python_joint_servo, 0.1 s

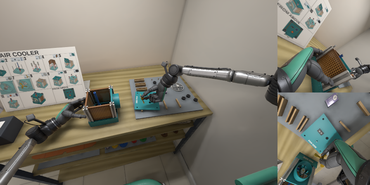R joints 84 57 -100 91 112 -55 115, 503 -152 101, 4 92 -39, 0 -39 -92, 2, tips 15 34 125, 16 56 126, 7 45 63, -10 43 56, -22 42 51. L joints 15 33 -18 72 137 -50 -18, 519 163 84, -1 -100 0, -100 1 0, 96, tips 15 13 122, 21 -107 124, 4 -108 124, -13 -108 121, -28 -105 102. Torso joints 309. Base. Head -14 41. Camera 109 -20 548, 69 -18 -70, -23 -97 1
right.servo_j([1.466, 0.989, -1.742, 1.591, 1.959, -0.967, 2.012])
right.gripper.move(0.002)
right.move_thumb(0.015, 0.034, 0.125)
right.move_index(0.016, 0.056, 0.126)
right.move_middle(0.007, 0.045, 0.063)
right.move_ring(-0.010, 0.043, 0.056)
right.move_little(-0.022, 0.042, 0.051)
left.servo_j([0.257, 0.571, -0.322, 1.263, 2.397, -0.872, -0.315])
left.gripper.move(0.096)
left.move_thumb(0.015, 0.013, 0.122)
left.move_index(0.021, -0.107, 0.124)
left.move_middle(0.004, -0.108, 0.124)
left.move_ring(-0.013, -0.108, 0.121)
left.move_little(-0.028, -0.105, 0.102)
torso.move(0.309)
base.move(0.000, 0.000, 0.000)
head.move(-0.237, 0.719)

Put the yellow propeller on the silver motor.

right.servo_j([1.345, 0.930, -1.671, 1.526, 2.114, -0.866, 1.892])
right.gripper.move(0.000)
right.move_thumb(0.016, 0.044, 0.122)
right.move_index(0.018, 0.046, 0.123)
right.move_middle(0.006, 0.045, 0.062)
right.move_little(-0.021, 0.041, 0.052)
left.servo_j([0.258, 0.569, -0.323, 1.259, 2.397, -0.874, -0.317])
left.move_middle(0.004, -0.108, 0.125)
head.move(-0.235, 0.719)
